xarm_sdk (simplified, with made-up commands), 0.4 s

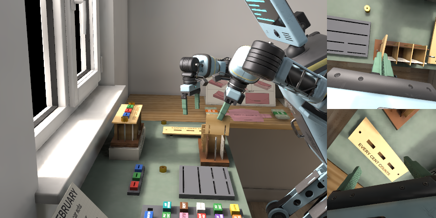R 515 -239 126, -8 5 -100, 48 88 1, 110. L 415 94 197, 38 -3 -92, -9 -100 -1, 3. Base. Camera 572 1526 634, 4 -96 -28, -100 -5 2
right.set_servo_cartesian([515.4, -239.5, 126.5, 179.6, -5.4, 151.7])
right.set_gripper_position(850)
left.set_servo_cartesian([414.6, 93.7, 196.7, -179.5, -22.5, -5.6])
left.set_gripper_position(21)
base.move(0.0, 0.0, 0.0)

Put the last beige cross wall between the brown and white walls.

right.set_servo_cartesian([516.2, -238.6, 98.3, 179.8, -2.1, 168.0])
left.set_servo_cartesian([415.4, 77.7, 181.0, -180.0, -22.5, -0.1])
left.set_gripper_position(0)
base.move(-0.1, 0.1, 0.0)
